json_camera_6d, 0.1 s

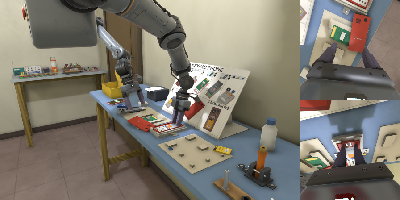R 134 112 1026, -20 96 17, 49 25 -84, 26. L -74 27 1101, 33 93 14, -72 34 -61, 80. Base. Camera 1382, -2 -95 -30
{"right": {"position": [0.134, 0.112, 1.026], "rotation": [0.849, 0.084, 0.522, 0.490, 0.250, -0.835], "gripper": 0.026}, "left": {"position": [-0.074, 0.027, 1.101], "rotation": [0.616, -0.096, -0.782, -0.717, 0.344, -0.607], "gripper": 0.080}, "base": [0.000, 0.000, 0.000]}

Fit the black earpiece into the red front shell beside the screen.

{"right": {"position": [0.134, 0.110, 1.024], "rotation": [0.848, 0.084, 0.523, 0.490, 0.250, -0.835], "gripper": 0.034}, "left": {"position": [-0.074, 0.027, 1.101], "rotation": [0.616, -0.096, -0.782, -0.717, 0.344, -0.607], "gripper": 0.080}, "base": [0.000, 0.000, 0.000]}
